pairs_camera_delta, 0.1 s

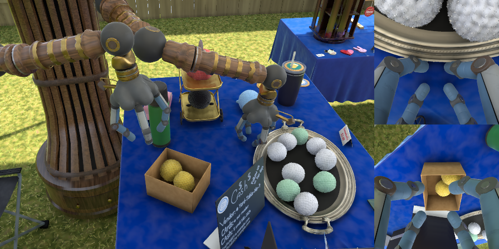R -123 20 942, 17 82 55, 94 -30 15, 65, tips 0 -42 179, 42 0 178, 0 42 178, -42 0 179. L 252 47 1241, -11 72 69, 23 69 -68, 44, tips 0 32 179, 33 1 179, 0 -32 178, -32 0 179. Camera 844, 0 -77 -63

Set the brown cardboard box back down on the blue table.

R: position x=+0 y=+0 z=+0 grip=-1 thumb thumb_x=+0 thumb_y=+0 thumb_z=+0 index index_x=+0 index_y=+0 index_z=+0 middle middle_x=+0 middle_y=+0 middle_z=+0 ring ring_x=+0 ring_y=+0 ring_z=+0 | L: position x=+0 y=+3 z=-2 rotation rx=-0.3 ry=-1.6 rz=-0.9 grip=+1 thumb thumb_x=+0 thumb_y=+1 thumb_z=+0 index index_x=+2 index_y=+2 index_z=+0 middle middle_x=+0 middle_y=+0 middle_z=+0 ring ring_x=+0 ring_y=+0 ring_z=+0
